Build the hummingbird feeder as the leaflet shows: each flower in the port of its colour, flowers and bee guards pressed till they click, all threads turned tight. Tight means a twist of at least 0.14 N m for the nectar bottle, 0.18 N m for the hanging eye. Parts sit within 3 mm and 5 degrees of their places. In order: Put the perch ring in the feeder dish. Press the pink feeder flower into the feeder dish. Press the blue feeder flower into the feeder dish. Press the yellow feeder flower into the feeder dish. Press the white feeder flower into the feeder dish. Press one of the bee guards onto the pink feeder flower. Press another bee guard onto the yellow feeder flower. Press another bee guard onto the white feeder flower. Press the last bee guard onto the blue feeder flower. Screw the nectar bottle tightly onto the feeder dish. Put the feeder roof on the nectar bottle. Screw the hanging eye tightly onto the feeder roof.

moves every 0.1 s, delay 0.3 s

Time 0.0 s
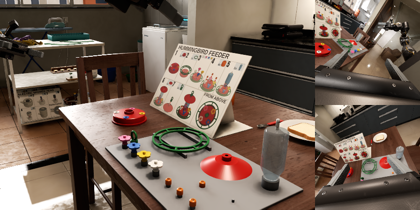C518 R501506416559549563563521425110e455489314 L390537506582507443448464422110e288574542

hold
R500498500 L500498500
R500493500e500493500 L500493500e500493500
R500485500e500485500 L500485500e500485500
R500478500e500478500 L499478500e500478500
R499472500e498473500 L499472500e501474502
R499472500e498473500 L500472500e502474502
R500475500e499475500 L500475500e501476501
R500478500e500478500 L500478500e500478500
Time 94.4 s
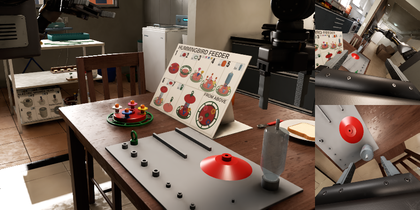C518 R567557410500600500598500519076e517473380 L449505538570507429436464432110e354541590

R500533500
R500526500
R500519500
R499510500
hold
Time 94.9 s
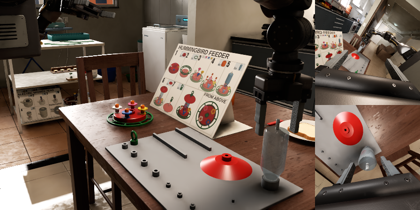C518 R567574410500600500598501519076e518481382 L449505538570507429436464432110e354541591

hold
R500499499500499500460
R500500500500499500460
R500500500500500500460
R500500500500500500460
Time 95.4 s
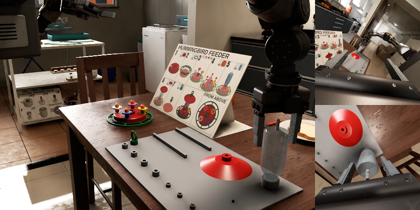C518 R567577410500600500598500519076e519482382 L449505538570507429436464432110e354541590

R500499500500500500460
R500499500500500500490
R500498500500500500490
R500491500500500500490
R500481500
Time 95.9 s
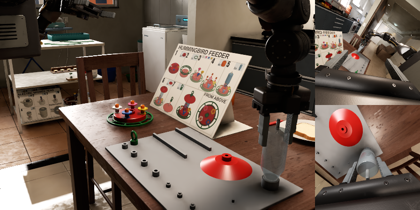C518 R567577410500600500598500519053e519482382 L449505538570507429436464432110e354541590

R499468501
R497461504500499500500
R490467519500493500500
R483479535500487500500
R477490548499483500500e504489516
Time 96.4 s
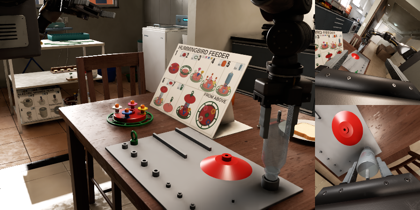C518 R567569410500600500598500519053e518477380 L449505538570507429436464432110e354541590

R475496553500481501500e506490523
R474499553500481501500
R474500552500481501500
R474500552500481500500
R474501553501481500500
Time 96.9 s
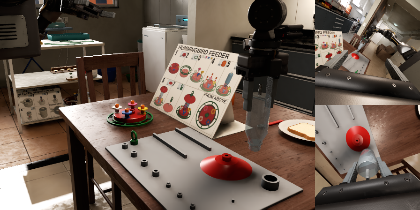C518 R557561429500600500590500543053e519472388 L449505538570507429436464432110e354541590

R475500554501481500500
R475500553500481500500
R475500553500481500500
R474500552500481501500e500496545
R472500551500480501500e498495544
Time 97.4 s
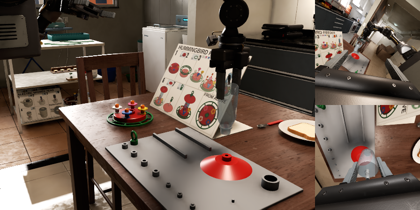C518 R543561458500600500570500572053e522470405 L449505538570507429436464432110e354541590

R470500550500481500500e496496543
R468500548501481500500e494497542
R466500547501481500500
R464499545500481500500
R462499543500481500500
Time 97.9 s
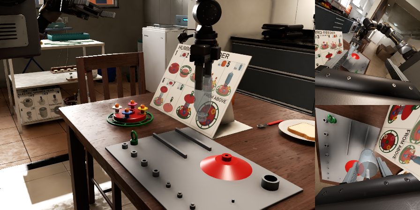C518 R529561483500600500542500591053e521468428 L449505538570507429436464432110e354541590

R459500541500481500500
R457500539501481500500
R454500537501481500500
R454499534500481500500
R452500532500481501500
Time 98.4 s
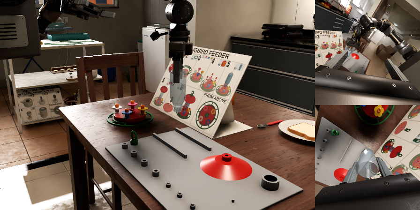C518 R512561502500600500514500599053e514468449 L449505538570507429436464432110e354541590

R450500532500480501500
R450500531500481500500
R453500529500482500500
R460500524500485500500
R469500518501488500500
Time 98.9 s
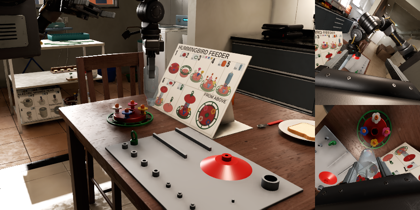C518 R488561519500600500480500598053e503467468 L449505538570507429436464432110e354541590

R483499510501493500500
R494499503
hold
hold
R500500500
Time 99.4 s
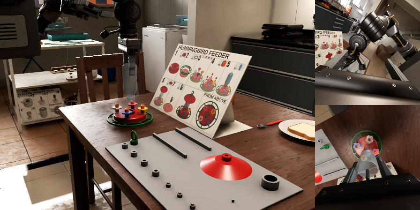C518 R473561529500600500461500592053e495467477 L448505538570507429436464432110e354541590

R499504499
R499511495499500500500
R499518494
R500521496
R500519499
